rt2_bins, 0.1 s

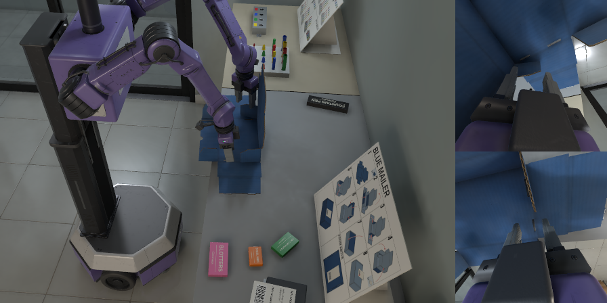R 496 -105 37, 16 1 -99, 7 -100 0, 46. L 539 143 78, 7 0 -100, -82 58 -6, 55. Base. Camera 552 -1223 1175, -4 70 -71, 100 7 2

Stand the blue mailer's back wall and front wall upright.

0 127 128 128 128 126 128 130 128 128 128 128 128 128 107 128 128 128
